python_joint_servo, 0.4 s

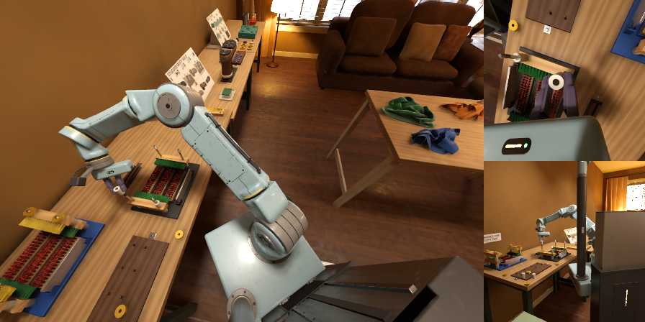R joints -16 54 48 76 -36 95 38, 422 415 962, -54 8 -84, 16 99 -1, 18. Torso joints 488. Camera 4 150 1466, 52 -28 -81, -47 -88 0
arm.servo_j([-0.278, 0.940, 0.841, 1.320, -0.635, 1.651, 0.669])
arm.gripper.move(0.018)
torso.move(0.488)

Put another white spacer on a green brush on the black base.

arm.servo_j([-0.279, 0.949, 0.836, 1.327, -0.631, 1.632, 0.673])
arm.gripper.move(0.000)
